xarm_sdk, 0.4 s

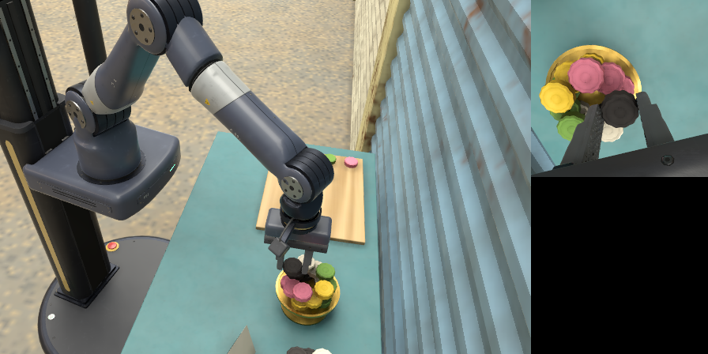R 586 -149 120, 0 1 -100, -98 -20 0, 37. Base. Camera 699 -669 792, -25 71 -65, 93 37 5
arm.set_servo_cartesian([586.2, -148.5, 120.5, -179.8, 0.5, -78.2])
arm.set_gripper_position(282)
base.move(0.0, 0.0, 0.0)

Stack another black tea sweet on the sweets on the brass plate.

arm.set_servo_cartesian([586.9, -149.0, 107.9, -179.8, 0.5, -78.2])
arm.set_gripper_position(264)
base.move(0.2, 0.2, 0.0)
